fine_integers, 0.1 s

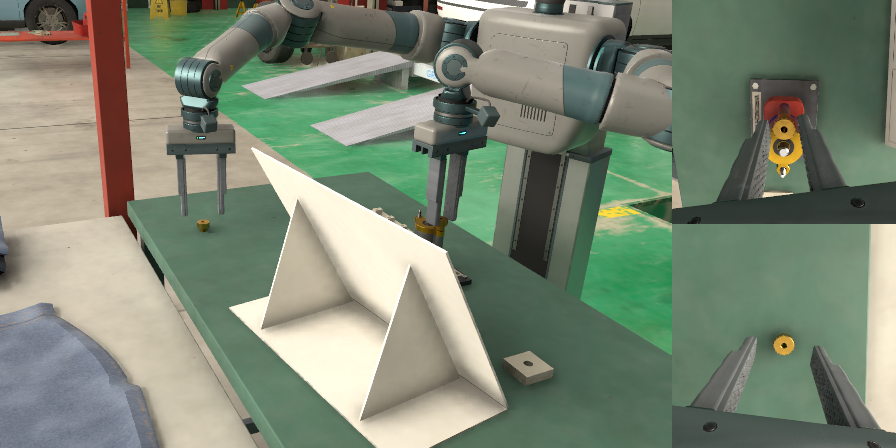R 792 -303 50, 0 0 -100, 84 -55 0, 60. L 615 143 128, 0 0 -100, 99 -16 0, 30. Camera 1553 751 564, -68 -62 -39, -69 73 5
79166,-30295,4987,-27625,-14931,35,6000,61492,14317,12804,23957,20313,-37,3048

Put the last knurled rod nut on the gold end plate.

79170,-30300,4983,-27626,-14929,33,6000,61503,14320,12813,24588,19555,-41,3048
